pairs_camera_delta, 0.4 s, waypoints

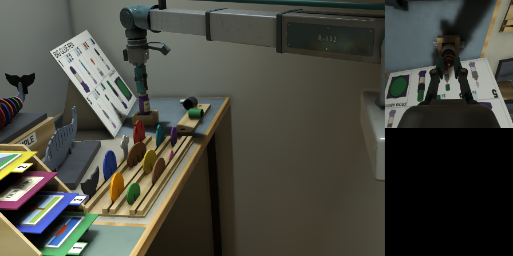R -164 -134 1750, 8 95 32, -21 32 -92, 21. Base. Camera 540, -7 -95 -32

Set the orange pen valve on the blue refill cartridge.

position x=+1 y=+9 z=+4 rotation rx=-0.2 ry=+0.5 rz=+0.6 grip=-4 | base forward=+0 left=+1 turn_left=+0.0
